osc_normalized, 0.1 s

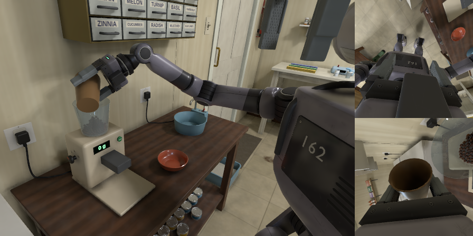R 648 -355 1075, 79 38 -49, -34 -39 -85, 71. L 277 -33 1258, 0 0 -100, 0 -100 0, 94. Camera 490 253 1282, -18 -89 -43, -98 16 7

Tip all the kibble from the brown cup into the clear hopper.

[-0.011, 0.019, -0.012, -0.112, -0.018, -0.001, -0.31, 0.000, 0.000, 0.000, 0.000, 0.000, 0.000, -1.00]
